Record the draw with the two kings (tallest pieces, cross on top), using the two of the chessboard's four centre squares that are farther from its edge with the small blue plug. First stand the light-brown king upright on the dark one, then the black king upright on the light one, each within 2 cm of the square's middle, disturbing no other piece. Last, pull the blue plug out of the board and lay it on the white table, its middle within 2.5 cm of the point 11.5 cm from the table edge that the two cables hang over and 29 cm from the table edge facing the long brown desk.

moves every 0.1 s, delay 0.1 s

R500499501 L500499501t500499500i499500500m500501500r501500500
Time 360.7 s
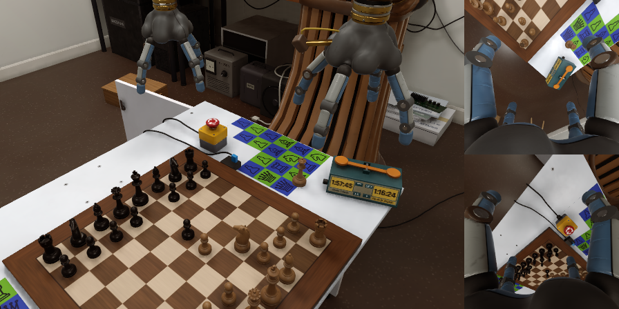C537 R460611490500600500576500435195t500390679i609500679m500609679r391500679e521556574 L558592402500600500424500565196t500610679i610500679m500390679r390500679e608554487

R501500500499498501500t500506500i494500500m500494500r506500500 L499501498500498500500t500494500i494500500m500506500r506500500
R501502500499495501500t500512500i489500500m500489500r511500500 L496504494499495501500t500488500i488500500m500512500r512500500
R502504499498492502500t500511500i489500500m500489500r511500500 L492507488498492502500t500489500i488500500m500512500r512500500
R503506498497489503500t500508500i489500500m500489500r511500500 L488510482498489503500t500492500i489500500m500511500r511500500
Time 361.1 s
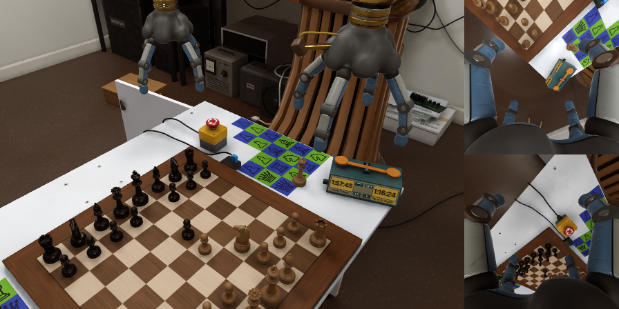C537 R460612490498600498580500440178t500401679i599500679m500599679r401500679e522556575 L555594399499600499420500560177t500598679i598500679m500402679r402500679e607554485

R504508498497488503500t500505500i489500500m500489500r511500500 L483514476498488504500t500495500i489500500m500511500r511500500
R504510496497488503500t500505500i489500500m500489500r511500500 L479518470497488504500t500495500i489500500m500511500r511500500
R504511496497488504500t500506500i489500500m500489500r511500500 L477520466497488503500t500494500i489500500m500511500r511500500
R504512496497488504500t500507500i489500500m500489500r511500500 L476520466497488503500t500492500i489500500m500511500r511500500
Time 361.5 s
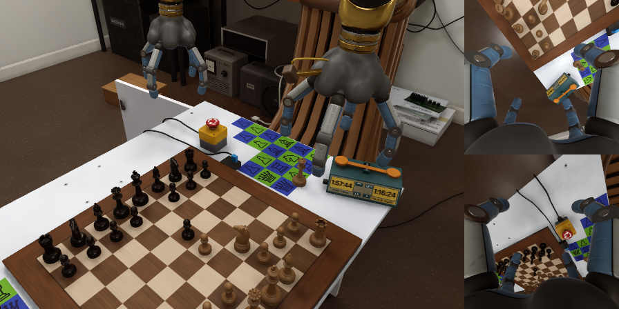C537 R462617488494600493590502456157t500409679i586500679m500586679r414500679e525557578 L547602386495600496410497544157t500591679i585500679m500415679r415500679e601551477

R504511496497488503500t500508500i489500500m500489500r511500500 L476520466496488504500t500492500i489500500m500511500r511500500
R504511496497488503500t500508500i489500500m500489500r511500500 L476520466496487504500t500491500i489500500m500512500r511500500
R504511497496488504500t500509500i489500500m500489500r511500500 L476519466496487504500t500491500i488500500m500512500r512500500
R504511496496487504500t500509500i489500500m500489500r511500500 L476519466496488504500t500491500i488500500m500512500r512500500
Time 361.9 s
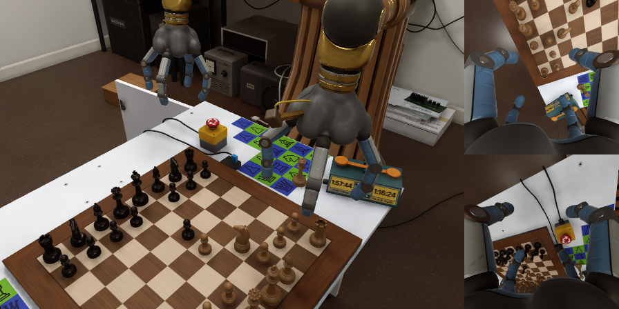C537 R463622485491599488596505474133t500419679i572500679m500572679r428500679e528557581 L536612370492599492403494526131t500580679i571500679m500429679r429500679e593546467

R504510496497488503500t500509500i488500500m500488500r512500500 L477519468496488504500t500491500i488500500m500512500r512500500
R503510497497488503500t500509500i488500500m500488500r512500500 L479517470496488504500t500491500i488500500m500512500r512500500
R503509498496488504500t500510500i488500500m500488500r512500500 L483514475496488504500t500489500i488500500m500512500r512500500
R503506499496488504500t500512500i487500500m500487500r513500500 L486510481496488504500t500488500i488500500m500512500r512500500
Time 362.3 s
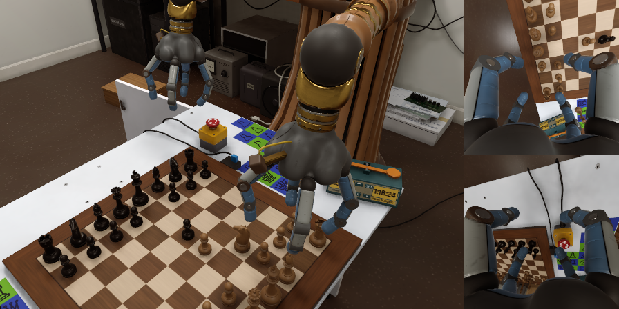C537 R465627483489598482599509493107t500431679i558500679m500558679r442500679e530557583 L526620357489598486401490507105t500568679i557500679m500443679r443500679e585539457

R502504499497489503500t500512500i487500500m500487500r513500500 L490507487496489503500t500488500i487500500m500513500r513500500
R501503500498491502500t500513500i487500500m500487500r513500500 L492505490497491503500t500487500i487500500m500513500r513500500
R501502500498495501500t500513500i487500500m500487500r513500500 L495503494498494502500t500487500i487500500m500513500r513500500
R501500500499498501500t500513499i487500499m500487499r513500499 Lt500487500i487500500m500513500r513500500
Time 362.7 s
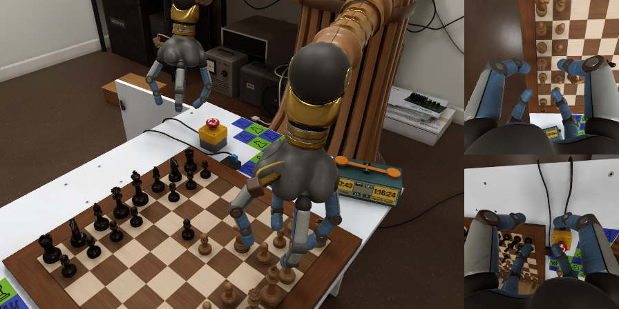C537 R465629482489597477599513506075t500448679i542500679m500542679r458500679e532557585 L523623351488598482401487494073t500551679i541500679m500459679r459500679e582536454

Rt500513499i486500499m500486499r514500499 Lt500487500i494500500m500506500r506500500
Rt500513500i487500500m500487500r513500500 Lt500487499i494500499m500506499r506500499
Rt500512500i495500500m500495500r505500500 Lt500498499i496500499m500504499r504500499
Rt500512500i495500500m500495500r505500500 Lt500495497i487500495m500513495r513500495
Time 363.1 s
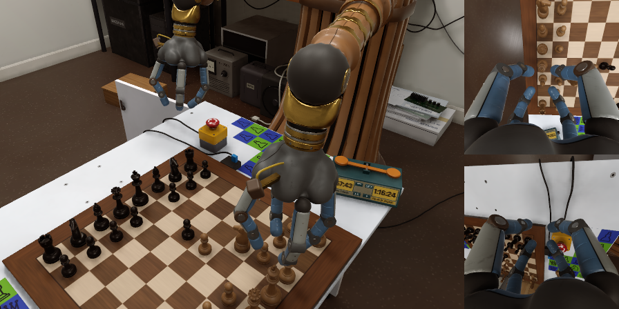C537 R465628482488597477599513506044t500464679i528500679m500528679r472500679e532557586 L523623351488597481401487494050t500537679i533500679m500467679r467500679e582536454

Rt500502499i495500498m500495498r505500498 Lt500497500i499500500m500501500r501500500
R500499502t500507496i484500493m500484493r516500493 L501498501t500497501
Rt500504500i499500500m500499500r501500500 Lt500499501
Rt500502501i504500502m500504502r496500502 Lt500498499i497500499m500502499r503500499
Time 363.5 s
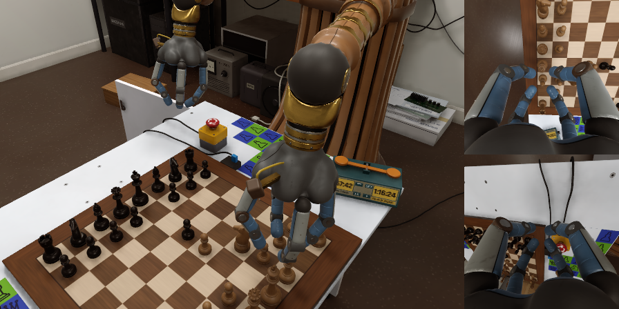C537 R465628483488597477599513506026t500473677i518500675m500518675r482500675e532557586 L523623351488597481401487494046t500534679i531500679m500469678r469500678e582536454

Rt500500502 Lt500491496i485500494m500514494r515500494
Rt500502499i497500498m500497498r503500498 Lt500498501i501500501m500499501r499500501
Rt500502500i501500500m500501500r499500500 Lt500499500i499500499m500501499r501500499
Rt500504498i494500497m500494497r506500497 L500498501t500503502i509500503m500492503r491500503
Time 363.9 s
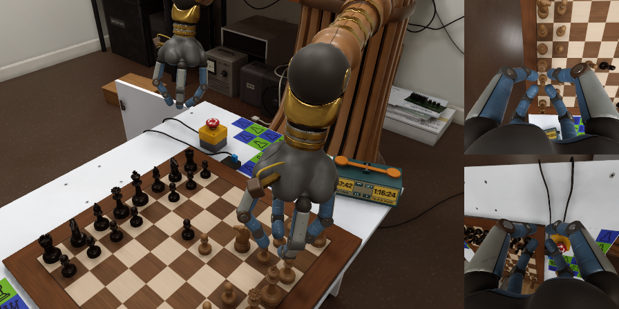C537 R465628483488597477599513506029t500474678i522500677m500522677r478500677e532557586 L523623351488597481401487494038t500530678i526500677m500473677r474500677e582536454

Rt500508497i489500495m500489495r511500495e498506498 Lm500495502e500505498
R500498500t500509496i486500493m500486493r514500493e498511498 Le501511499
Rt500505497i492500496m500492496r508500496e498514498 L501499501e500514500
Rt500493504i512500506m500512506r488500506e498515497 Lm500499500e499515500
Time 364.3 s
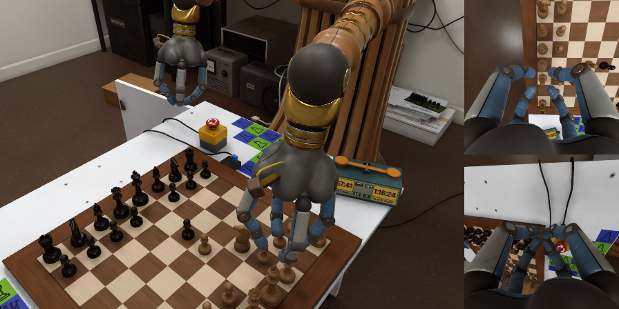C537 R465628483488597477599513506010t500483674i512500672m500512672r488500672e532561586 L523623352488597481401487494043t500532678i531500678m500469679r469500678e583541455

Re498518497 Le498517499
Re498519497 Le498518499
Re497520497 Le498518499
Re496520497 Le498518498
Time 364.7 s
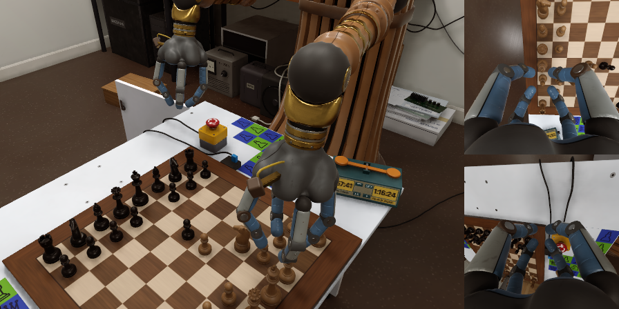C537 R465628483488596477599513506031t500474679i525500679m500525679r475500679e532569585 L523623351488597481401486494044t500532679i531500679m500468679r469500679e583549456

R501500501e496519496 Le498517498
Re497517496 Le498515498
Re497515496 Le498512497
Re496512496 Le498509497
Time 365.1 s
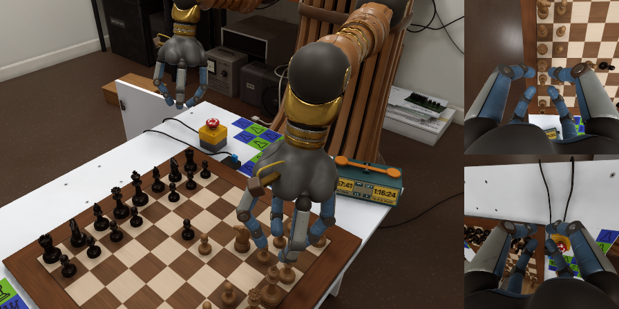C537 R465628483488597477599513506031t500474679i525500679m500525679r475500679e531577585 L523623352488597481401487494044t500532679i531500679m500468679r469500679e583557456

R500500501
Re498505497 L500500501e498503498
hold
L501500501
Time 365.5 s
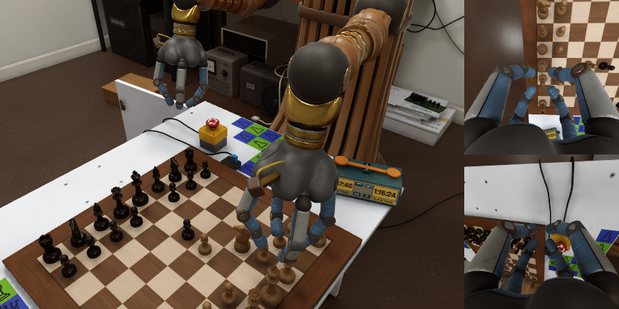C537 R465628483488597477599513506031t500474679i525500679m500525679r475500679e531580584 L523623352488597481401487494044t500532679i531500679m500468679r469500679e582559456

hold
hold
hold
L496504496503500498500i499500500m500501500r501500500
L493509492507500496500t500495498i493500497m500508497r507500497
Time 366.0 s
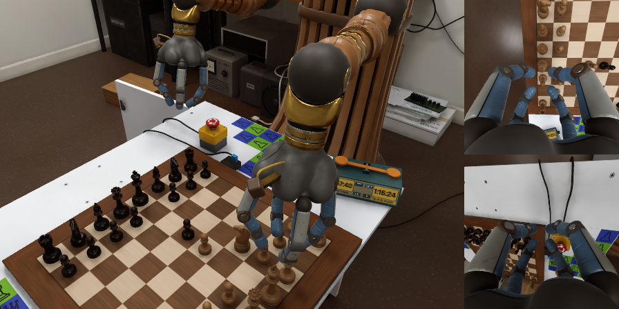C537 R465628483488597477599513506031t500474679i525500679m500525679r475500679e531579584 L523623351488598482401487494044t500532679i531500679m500468679r469500679e581558454

L493509491509500495500t500498500i498500500m500502500r502500500
L495508494508500495500t500497499i495500498m500506498r505500498
L497509497504500497500t500492497i488500495m500512495r512500495
L500513500501500499500t500499500i499500500m500501500r501500500
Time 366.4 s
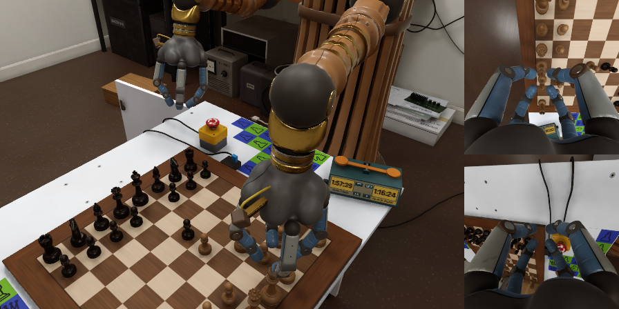C537 R465628482488597477599513506031t500474679i525500679m500525679r475500679e531579584 L520628348496600494400495493035t500528678i527500677m500474677r473500677e574546442

L501517502t500503502i506500503m500494503r494500503
L501518501m500491504
L500517501i505500502r495500502
L500514501
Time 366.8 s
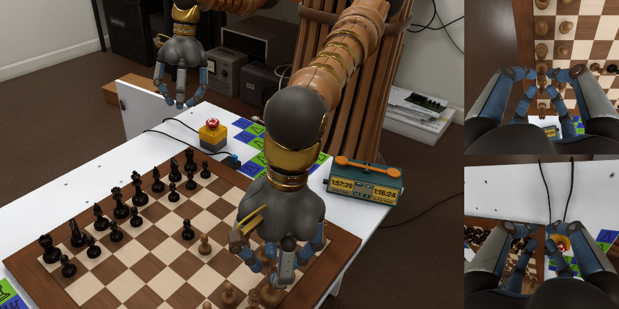C537 R465628483488597477599513506031t500474679i525500679m500525679r475500679e531579584 L520636348496600494400496493038t500529679i529500678m500472679r471500678e574544440

L500510501
L500506501
hold
hold
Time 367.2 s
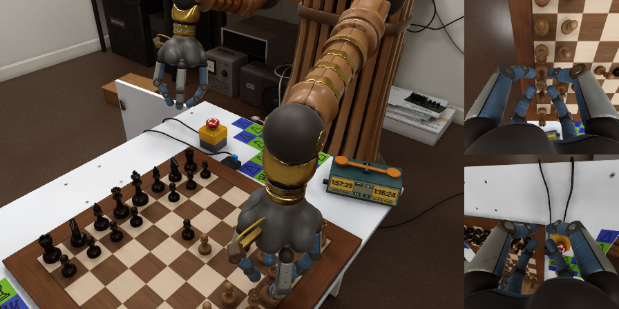C537 R465628483488597477599513506031t500474679i525500679m500525679r475500679e531579584 L520640348496600494400496493039t500530679i530500679m500471679r470500679e574543439

hold
L501499502
hold
Lt500497500i498500500m500503500r502500500
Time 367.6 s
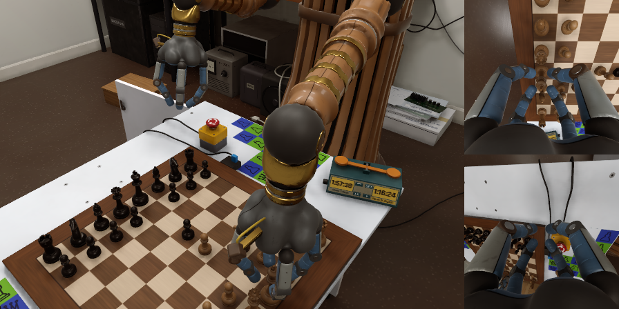C537 R465628483488597477599513506031t500474679i525500679m500525679r475500679e531579584 L520640348496600494400496493039t500530679i530500679m500471679r470500679e574544440

Lt500495500i495500500m500505500r505500500
Lt500495500m500505500
Lt500495500i495500500m500505500r505500500
Lt500495500i495500500m500505500r505500500
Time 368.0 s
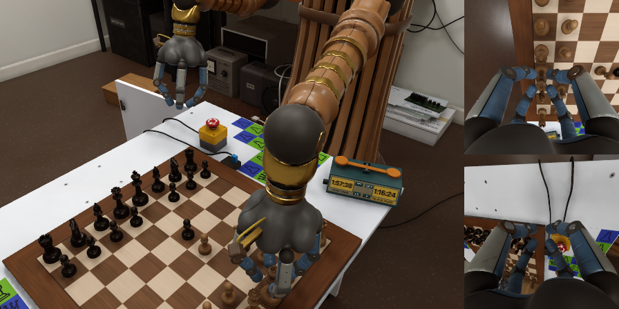C537 R465628483488597477599513506031t500474679i525500679m500525679r475500679e531579584 L520640348496600494400496493030t500524679i526500679m500475679r475500679e574544440

Lt500495500i495500500m500506500r505500500
Lt500495500i495500500m500506500r505500500
Lt500495500i495500500m500506500r505500500
Lt500495500i495500500m500506500r505500500
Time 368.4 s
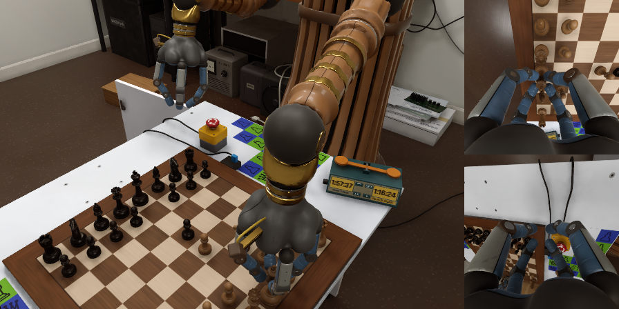C537 R465628483488597477599513506031t500474679i525500679m500525679r475500679e531579584 L520640348496600494400496493017t500518679i520500679m500481679r480500679e574544440

Lt500495500i494500500m500504500r506500500
Lt500500499i494500500m500501499r506500500
Lt500497498i497500498m500506497r503500498
Lt500495497i495500496m500509496r505500496
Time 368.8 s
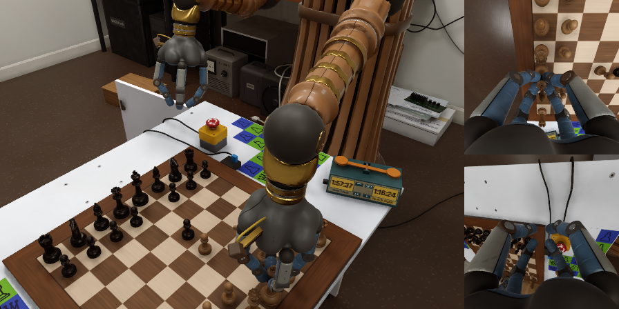C537 R465628483488597477599513506031t500474679i525500679m500525679r475500679e531579584 L520640348496600494400496493014t500516680i516500681m500483680r484500680e574544440

Lm500508496
Lm500507497
hold
Lm499506497
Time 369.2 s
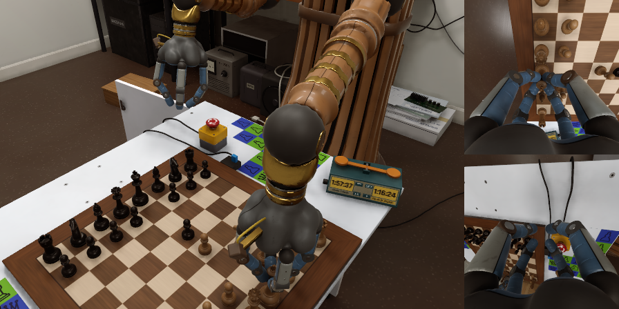C537 R465628483488597477599513506031t500474679i525500679m500525679r475500679e531579584 L520640348496600494400496493011t500515679i516500679m500485680r484500679e574544440

L500497501
L500492501
L501485502
L501476502
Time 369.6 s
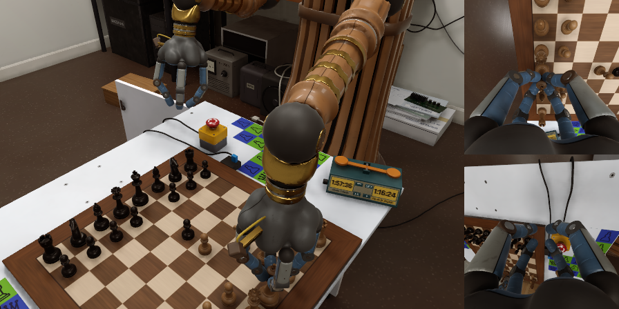C537 R465628483488597477599513506031t500474679i525500679m500525679r475500679e531579584 L520638348496600494400495493011t500515679i516500679m500484680r484500679e574545441

L499469503
L491466507
L481469512500500500500
L468479516499500501500
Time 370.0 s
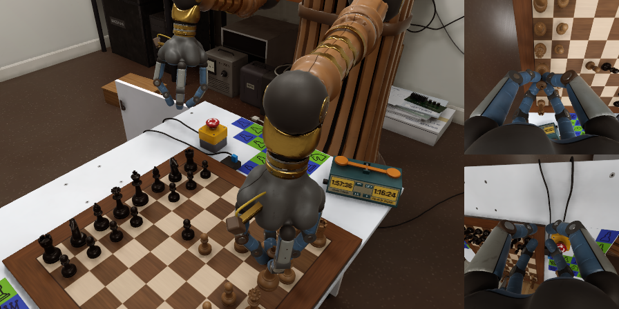C537 R465628483488597477599513506031t500474679i525500679m500525679r475500679e531579584 L517626350495600493400495493011t500515679i516500679m500484680r484500679e573548445

L460492520499500501500
L457498521499500502500
L458498522499500502500
L458498522499500502500
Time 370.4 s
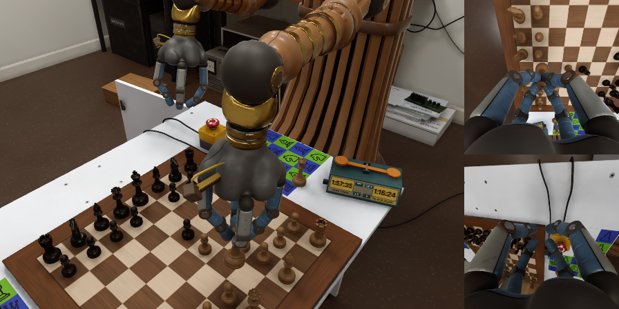C537 R465628483488597477599513506031t500474679i525500679m500525679r475500679e531579584 L500622358493599492401493493011t500515679i516500679m500484680r484500679e566545449

L459500521499500502500
L464511519499500502500
L472522515498501503500
L485528508
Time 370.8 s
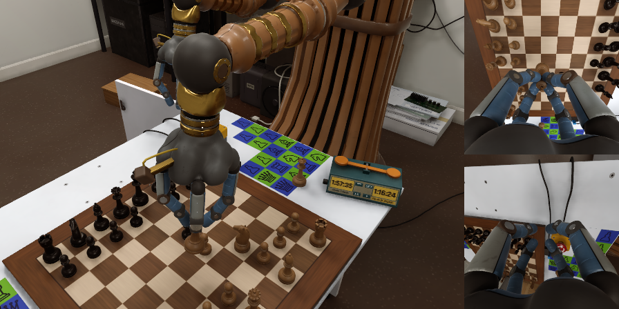C537 R465628483488597477599513506031t500474679i525500679m500525679r475500679e531579584 L483626366491599490401491493011t500515679i516500679m500484680r484500679e558541450

L497529503499500502500
L502523500
L503517501
L502510501
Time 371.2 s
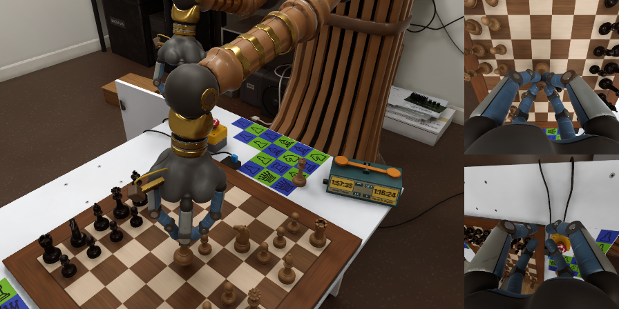C537 R465628483488597477599513506031t500474679i525500679m500525679r475500679e531579584 L480638368490599489401489493011t500515679i516500679m500484680r484500679e556537447

L501505500
L501501500
L502499501
hold
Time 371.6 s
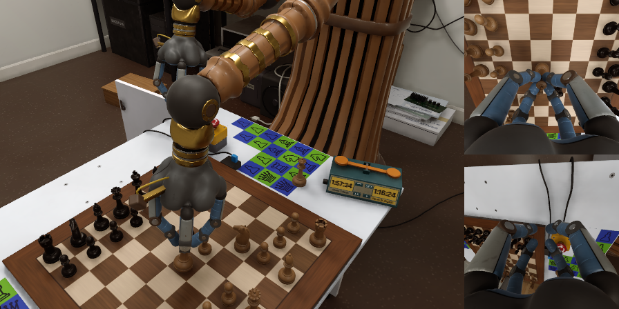C537 R465628483488597477599513506031t500474679i525500679m500525679r475500679e531579584 L480640367489599489401489493011t500515679i516500679m500484680r484500679e556536447

hold
hold
hold
Li496499498m498507497r504501498
L503498502
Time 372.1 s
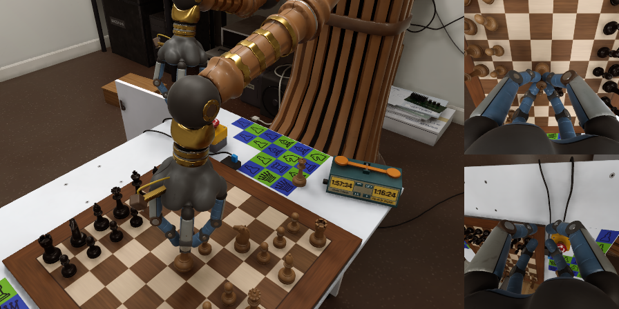C537 R465628483488597477599513506031t500474679i525500679m500525679r475500679e531579584 L480640367489599489401488493011t500515679i516500679m500484680r484500679e556536447

hold
hold
hold
Lt500498499i498500499m499503498r502500499
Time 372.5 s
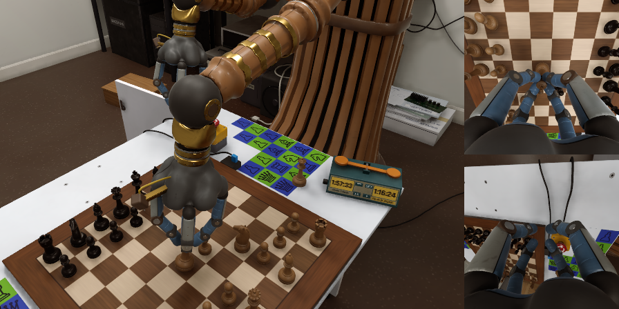C537 R465628483488597477599513506031t500474679i525500679m500525679r475500679e531579584 L480640368489599489401489493011t500515679i516500679m500485680r484501679e557537447

L501499501t500499500i500501500m501500500r500499500
Lt500501500i501500500m500499500r499500500
Lt500502500i502500500m500498500r498500500
Lt500502500i502500500m500498500r497500500
Lt500503500i503500500m500497500r497500500
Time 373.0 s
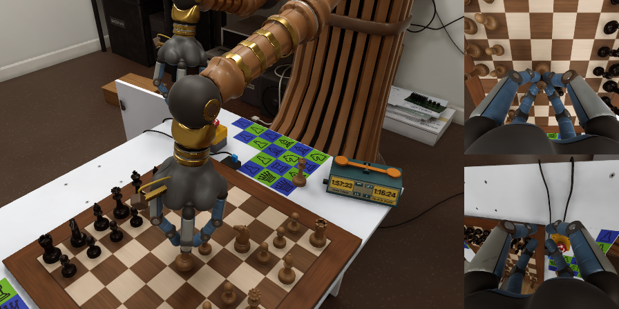C537 R465628483488597477599513506031t500474679i525500679m500525679r475500679e531579584 L480640368489599489401489493015t500517679i518500679m500483680r482500679e556537447

Lt500508500i508500500m500491500r492500500
Lt500512499i513500500m500487499r487500500
Lt500512499i512500500m500487499r488500500
hold
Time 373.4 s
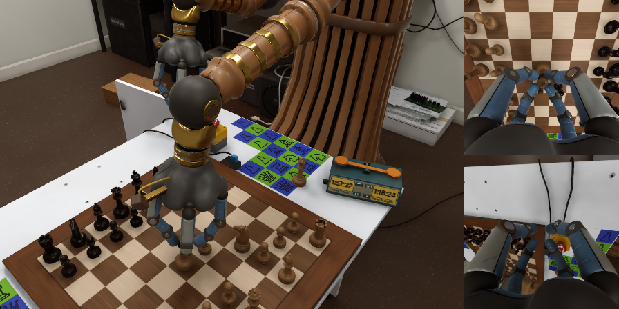C537 R465628483488597477599513506031t500474679i525500679m500525679r475500679e531579584 L480640368489599489401489493035t500528679i527500679m500473679r473500679e556537447

hold
hold
L501494501
L501487501
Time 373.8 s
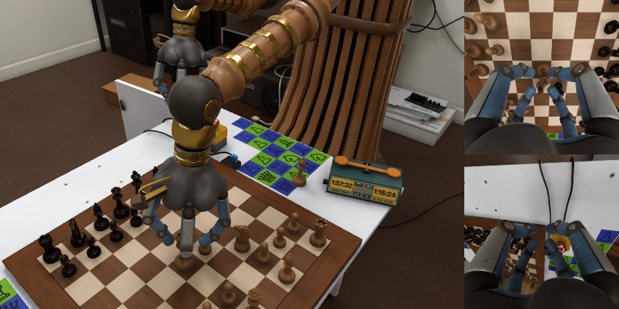C537 R465628483488597477599513506031t500474679i525500679m500525679r475500679e531579584 L480640368489599489401489493046t500533679i532500679m500467679r467500679e557537447

L500479501
L499471500
L495467506
L488467517
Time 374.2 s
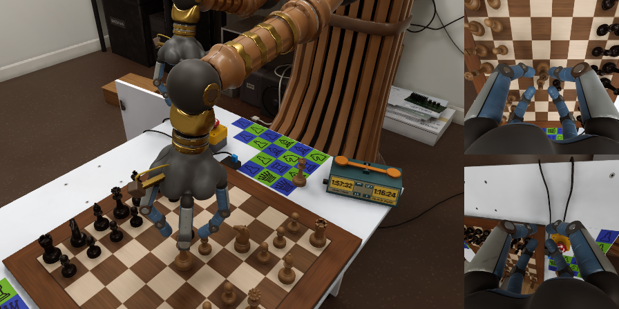C537 R465628483489597477599513506031t500474679i525500679m500525679r475500679e531579584 L480630367489599489401488493046t500533679i532500679m500467679r467500679e558541451

L482477529501500500500
L476490537501500501500
L474499542
L474501543501500501500e493503516
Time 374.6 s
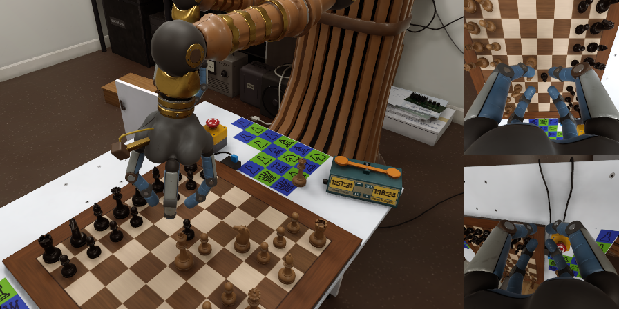C537 R465628483488597477599513506031t500474679i525500679m500525679r475500679e531579584 L471622380488599489401487493046t500533679i532500679m500467679r467500679e556545460

L473500543e493502514
L474500543501500501500e491500515
L475501541
L477500537501500502500
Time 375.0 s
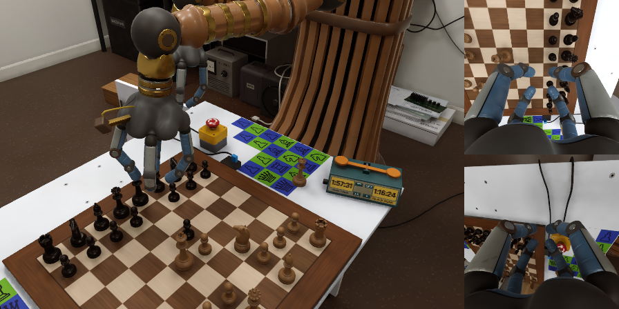C537 R465628483488597477599513506031t500474679i525500679m500525679r475500679e531579584 L459623399487599490401486493046t500533679i532500679m500467679r467500679e553547468

L481500532
L486500526501501501500
L489499519501501501500
L492499514
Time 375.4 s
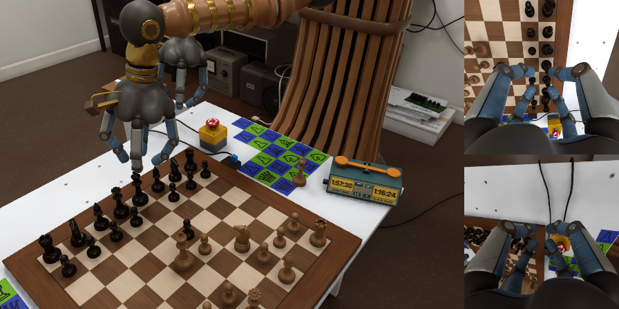C537 R465628483489597477599513506031t500474679i525500679m500525679r475500679e531579584 L451623412485599491401485494046t500533679i532500679m500467679r467500679e550547473

L496499509501500501500
L499499504
hold
hold
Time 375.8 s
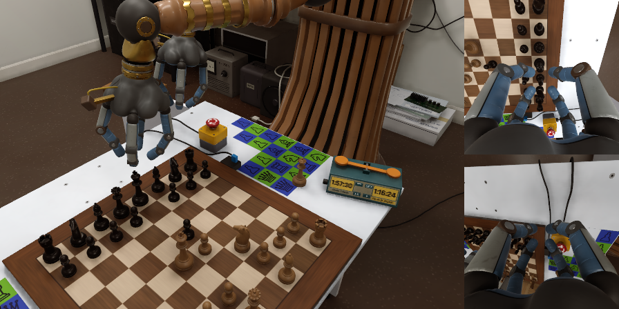C537 R465628483489597477599513506031t500474679i525500679m500525679r475500679e531579584 L449623415485598492402484493046t500533679i532500679m500467679r467500679e550547474

hold
hold
hold
L501499500
L501499499
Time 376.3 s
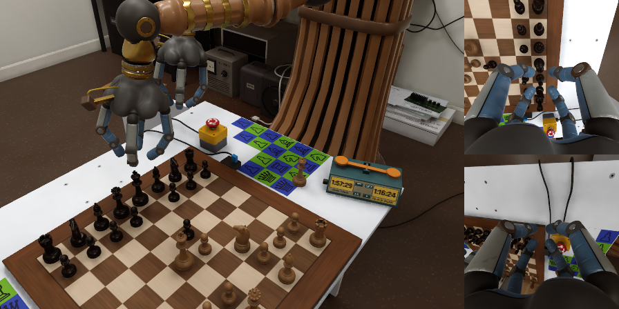C537 R465628483489597477599513506031t500474679i525500679m500525679r475500679e531579584 L449623415485598492402484493046t500533679i532500679m500467679r467500679e550547473

hold
hold
hold
L499504498i499500500m500501500r501500500
L497508496501500499500t500497499i495500498m500505498r505500498
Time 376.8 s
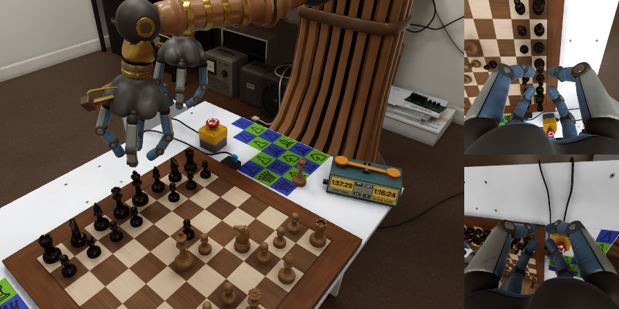C537 R465628483489597477599513506031t500474679i525500679m500525679r475500679e531579584 L448624415485598492402484493046t500533679i532500679m500467679r467500679e549546473

L496508496501500498500t500499500i498500500m500502500r502500500
L497506497i498500499m500502499r502500499
L499510498t500499500i497500499m500503499r503500499
L501514500500500500500t500501500i501500500m500499500r499500500
